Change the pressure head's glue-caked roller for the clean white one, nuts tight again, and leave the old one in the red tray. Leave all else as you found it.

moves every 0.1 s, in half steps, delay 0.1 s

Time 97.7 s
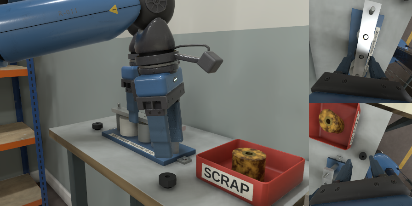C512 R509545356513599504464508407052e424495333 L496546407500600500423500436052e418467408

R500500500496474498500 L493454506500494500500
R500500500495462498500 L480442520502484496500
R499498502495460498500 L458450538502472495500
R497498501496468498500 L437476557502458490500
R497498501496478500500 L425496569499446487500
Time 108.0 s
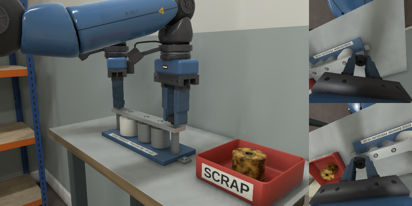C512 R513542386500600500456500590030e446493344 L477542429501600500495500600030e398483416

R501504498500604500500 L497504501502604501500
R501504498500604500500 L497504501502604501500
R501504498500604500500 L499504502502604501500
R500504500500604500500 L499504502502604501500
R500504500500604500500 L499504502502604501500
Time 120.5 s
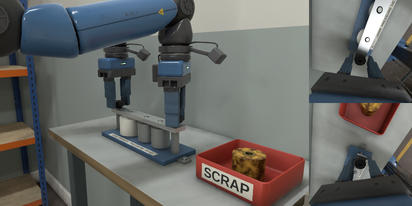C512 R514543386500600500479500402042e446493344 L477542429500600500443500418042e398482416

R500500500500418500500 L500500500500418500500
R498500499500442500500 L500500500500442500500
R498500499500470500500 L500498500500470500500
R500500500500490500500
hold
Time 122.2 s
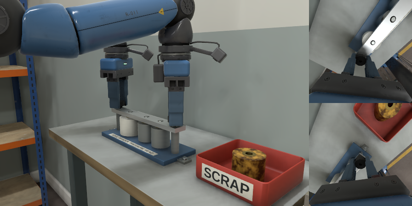C512 R514542386500600500480500402031e446493344 L477543429500600500444500417030e398482416

R500500500500608500500 L501498498500608500500
R500500500500608500500 L499498497500608500500
R500500500500608500500 L499498497500608500500
R500500500500608500500 L499498497500608500500
R500500500501608498500 L499498497500608500500
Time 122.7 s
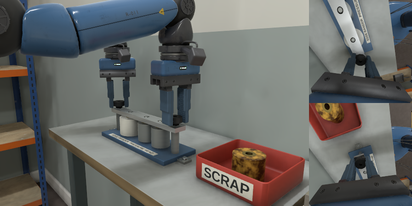C512 R514542386500600500410500457031e446493344 L477543429500600500400500495030e398482416

R500500500501608498500 L499498497500608500500
R500500500500608500500 L498498499500608500500
R502500501501608498500 L498498499500608500500
R502500501501608498500 L498498499500608500500
R502500501500608500500 L496498498500608500500
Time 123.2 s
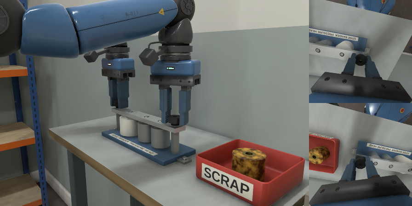C512 R513543386500600500416500555031e446493344 L478543429500600500444500583030e399482416

R502500501501608498500 L496498498500608500500
R502500501501608498500 L496498498500608500500
R503500499501608498500 L496498498500608500500
R503500499501610498500 L497498501500608500500
R503500499500610500500 L497500501500608500500
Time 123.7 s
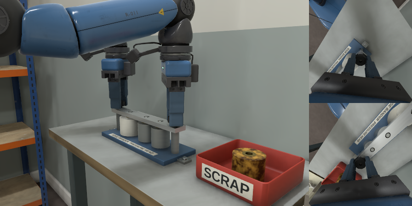C512 R513543386500600500503500600031e446493344 L478543429500600500542500591030e398482416

R503500499500608500500 L497500501500608500500
R503500499498608499500 L497500501500608500500
R503500499498608499500 L497500501500608500500
R501500498498608499500 L497500501500608500500
R501500498498608499500 L497500501500608500500
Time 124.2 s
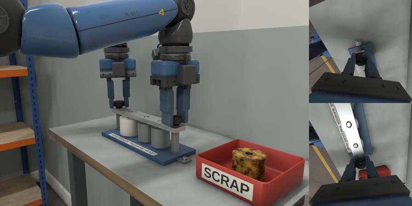C512 R513543386500600500592500539031e446493344 L477543429500600500600500501030e399482416

R501500498500608500500 L499500502500608500500
R501500498500608500500 L499500502500608500500
R501500498500604500500 L499500502500604500500
R501500498500586500500 L499500502500586500500
R501500498500562500500 L500498500500562500500
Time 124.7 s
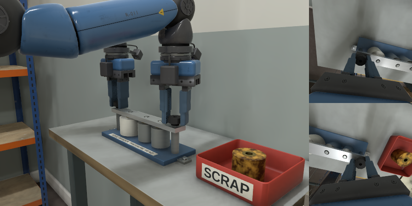C512 R514543386500600500583500444031e446493344 L477543429500600500555500417030e398482416

R501500498500532500500 L500498500500532500500
R499500497500510500500 L500498500500510500500
hold
hold
R500500500500500500500
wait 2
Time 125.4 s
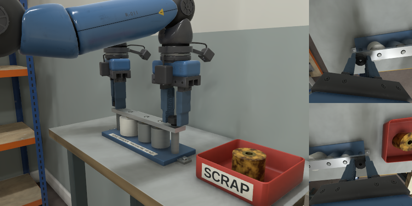C512 R514543386500600500569500428031e446493344 L477543429500600500536500407030e398482416

hold
R501500498500496500511 L500498500500496500512
R499500497500490500500 L500498500500492500500
R499500497500478500500 L500498500500480500500
R499500497500464500500 L500498500500464500500
R499500497500436500500 L500498500500434500500
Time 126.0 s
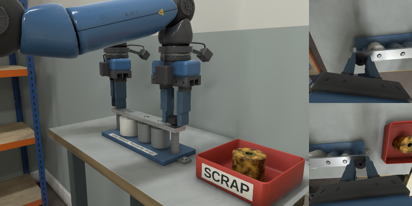C512 R514543386500600500575500434031e446493344 L477543429500600500543500410030e398482416

R500500500500410500500 L500500500500410500500
R500500500500398500500 L500500500500400500500
R500498500500396500500 L500500500500398500500
R500498500498398499500 L498500499500396500500
R500500500498398499500 L498500499500396500500
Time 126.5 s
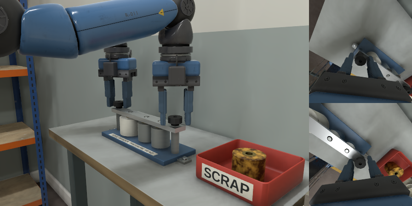C512 R514543386500600500600500509042e446493344 L478543429500600500595500469042e399482416

R499500502500396500500 L498500499500398500500
R500498500500396500500 L500500500500398500500
R500498500500398500500 L500500500500398500500
R500500500499398502500 L500498500500396500500
R500500500499398502500 L500498500500396500500
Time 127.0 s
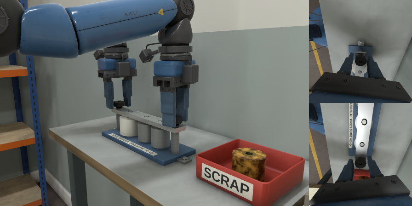C512 R514543386500600500548500588042e446493344 L477543429500600500578500562042e398482416

R500500500500396500500 L500500500500398500500
R498500499500396500500 L500500500500398500500
R498500499500398500500 L500500500500398500500
R500498500500398500500 L498500499500398500500
R500498500500396500500 L498500499500396500500
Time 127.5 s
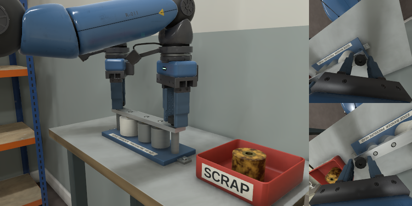C512 R514543386500600500454500589042e446493344 L477543429500600500492500600042e398482416

R500500500500398500500 L500498500500396500500
R500500500500398500500 L500498500500398500500
R500500500500396500500 L500500500498398499500
R500500500500396500500 L500500500498396499500
R500500500500398500500 L500500500500396500500
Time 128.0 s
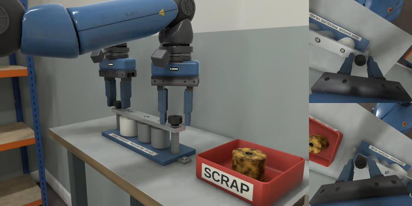C512 R514543386500600500401500511042e446493344 L477543429500600500413500549042e398482416

R500498500500398500500 L500498500500398500500
R498498499500396500500 L500498500500398500500
R498500499500396500500 L500500500500398500500
R500500500500398500500 L500500500500396500500
R500500500500398500500 L500500500500396500500
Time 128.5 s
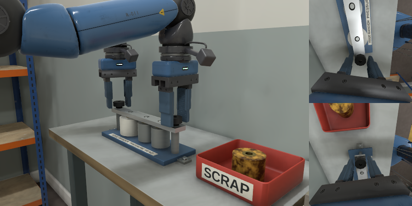C512 R513543386500600500436500423042e446493344 L477543429500600500411500455042e398482416

R500498500500398500500 L500500500500398500500
R500498500500400500500 L498498499500402500500
R500500500501418498500 L498498499500418500500
R498500499501442498500 L500500500500442500500
R498500499500470500500 L500500500500470500500
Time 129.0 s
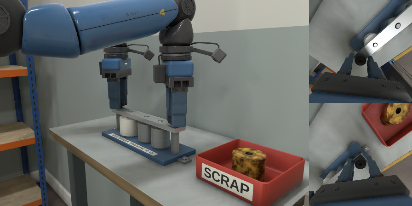C512 R514543386500600500521500402042e446493344 L477543429500600500482500402042e398482416

L500500500500490500500
hold
R500498500500500500500
hold
R500500500500500500460 L501498498500500500460
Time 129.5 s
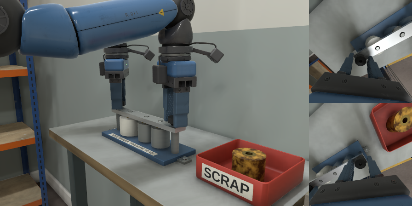C512 R514543386500600500534500406042e446493344 L477543429500600500495500400042e398482416

R500500500500502500460 L501498498500502500460
R500498500500504500460 L498498499500504500460
R500498500500508500466 L498498499500508500500
R500498500500516500500 L500498500500516500467
R500498500500536500500 L500498500500536500500
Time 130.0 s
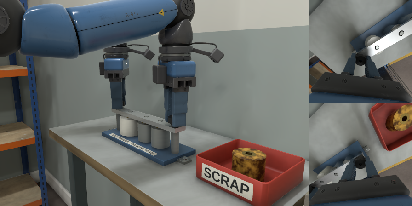C512 R514543386500600500529500404031e446493344 L477543429500600500491500400030e398482416

R500498500500558500500 L500498500500558500500
R500498500500580500500 L500498500500580500500
R500498500500598500500 L500500500500598500500
R500498500500606500500 L501500498500606500500
R500498500500608500500 L499500497500608500500
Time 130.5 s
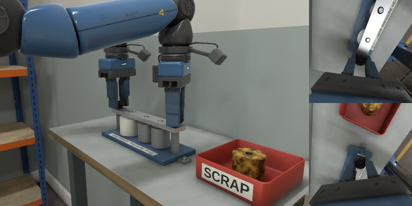C512 R514543386500600500460500408031e446493344 L477543429500600500428500430030e398482416

R500498500500608500500 L499500497500608500500
R500498500500608500500 L499500497500608500500
R500498500500608500500 L499500497500608500500
R500498500500608500500 L499500497500610500500
R502498501500608500500 L499500497500608500500
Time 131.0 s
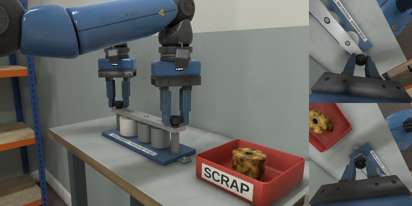C512 R513543386500600500401500486031e446493344 L478543429500600500403500525030e399482416

R502498501500608500500 L498500499500608500500
R502498501500608500500 L498500499500608500500
R502498501500608500500 L498500499500608500500
R502498501500608500500 L498500499500608500500
R503498499500608500500 L498500499500608500500
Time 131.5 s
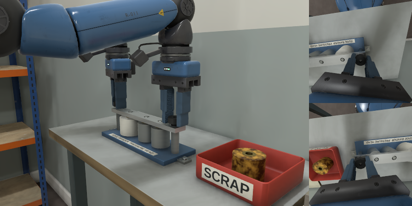C512 R513543386500600500445500584031e446493344 L478543429500600500482500598030e399482416

R503498499500608500500 L498500499500608500500
R503498499500608500500 L498500499500608500500
R503498499500608500500 L498500499500608500500
R503498499500608500500 L498500499500608500500
R503500499500610500500 L498500499500608500500
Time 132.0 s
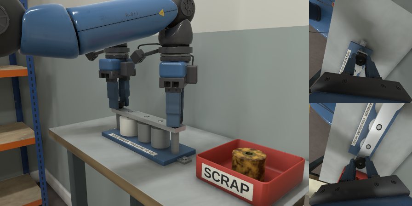C512 R513543386500600500534500594031e446493344 L478543429500600500567500574030e399482416

R503500499500610500500 L498500499500608500500
R503500499500608500500 L498500499500608500500
R503500499498608499500 L498500499500608500500
R503500499498608499500 L498500499500608500500
R501500498500608500500 L500500500500608500500
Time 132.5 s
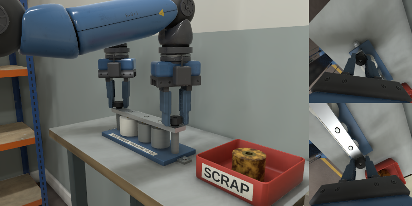C512 R513543386500600500598500519031e446493344 L477543429500600500598500480030e399482416

R501500498500608500500 L500500500500608500500
R501500498500604500500 L500500500500604500500
R501500498500586500500 L500500500500586500500
R501498498500562500500 L500500500500562500500
R501498498500532500500 L500500500500534500500
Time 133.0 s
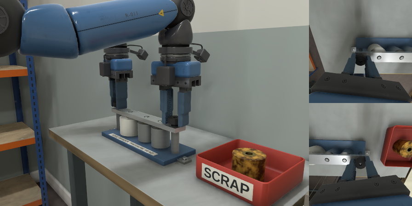C512 R513543386500600500576500435031e446493344 L477543429500600500545500411030e399482416

R501498498500510500500
hold
hold
R501498498500496500511 L500500500500496500512
R501498498500492500500 L500500500500492500500
R501498498500478500500 L500500500500480500500
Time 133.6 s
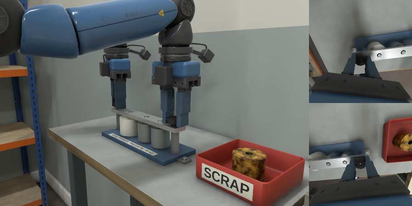C512 R513543386500600500570500428031e446493344 L477543429500600500537500407030e398482416

R500500500500462500500 L500500500500462500500
R500500500500436500500 L500500500500436500500
R500500500500412500500 L500498500500414500500
R500500500500402500500 L500498500500402500500
R498500499500402500500 L500498500500400500500
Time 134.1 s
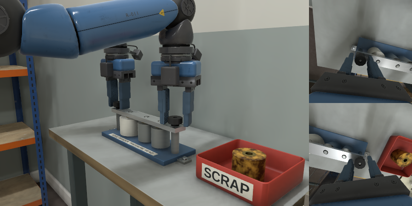C512 R514543386500600500598500478042e446493344 L477543429500600500581500442042e398482416

R498498499500400500500 L498500499500402500500
R500498500500400500500 L498500499500402500500
R500500500500402500500 L501500498500400500500
R500500500500400500500 L500498500500400500500
R500500500500400500500 L500498500500402500500
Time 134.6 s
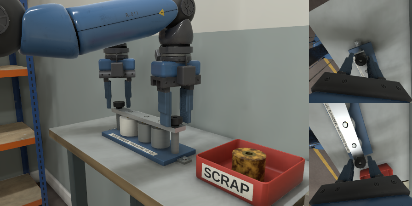C512 R514543386500600500575500566042e446493344 L477543429500600500595500532042e398482416

R500500500500402500500 L500500500500400500500
R498500499500402500500 L500500500500400500500
R498498499500400500500 L500500500500400500500
R500498500498400499500 L500500500500402500500
R500500500498400499500 L500498500500402500500
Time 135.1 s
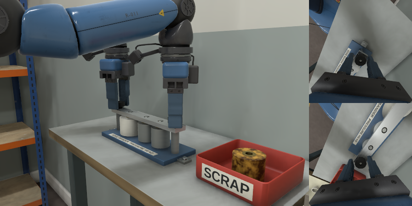C512 R514543386500600500499500600042e446493344 L477543429500600500538500593042e398482416

R500500500500402500500 L500498500500402500500
R500500500500402500500 L500500500500400500500
R500500500500400500500 L498500499500400500500
R500500500500404500500 L498500499500404500500
R500498500500422500500 L500500500500422500500
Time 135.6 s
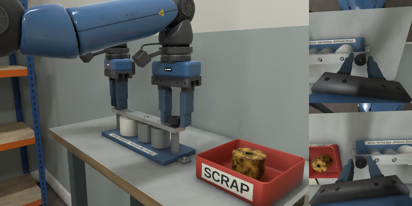C512 R514543386500600500413500550042e446493344 L477543429500600500440500580042e398482416

R500498500500444500500 L500498500500444500500
R500500500500470500500 L500498500500470500500
hold
hold
hold
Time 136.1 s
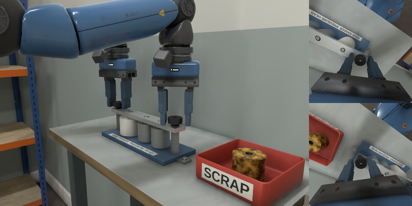C512 R514543386500600500401500517042e446493344 L477543429500600500416500554042e399482416

R497498501500502500460 L500500500500502500460
R497498501500504500460 L500500500500504500460
R498498499500508500460 L500500500500508500460
R500500500500516500468 L500500500500516500500
R500500500500536500500 L500500500500536500500
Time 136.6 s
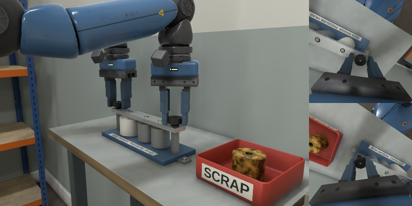C512 R513543386500600500403500524031e446493344 L477543429500600500420500560031e399482416

R500500500500556500500 L498498499500556500469
R500500500500574500500 L498498499500574500500
R500500500500586500500 L498498499500586500500
R500500500500592500500 L498498499500592500500
R500500500500592500500 L498500499500592500500
